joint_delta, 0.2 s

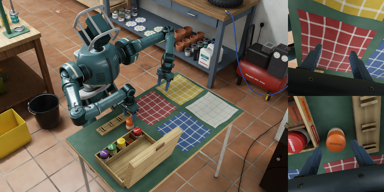R joints 85 27 -80 110 -91 99 -8, 394 -61 96, -1 0 -100, -100 -1 1, 64. L joints 128 75 -123 127 -72 78 -42, 346 266 121, 0 -21 -98, 100 0 0, 60. Torso joints 267. Base. Camera 1367 -840 1333, -56 51 -65, 68 73 0

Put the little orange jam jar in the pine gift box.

R492501494501490493499500 B500500500
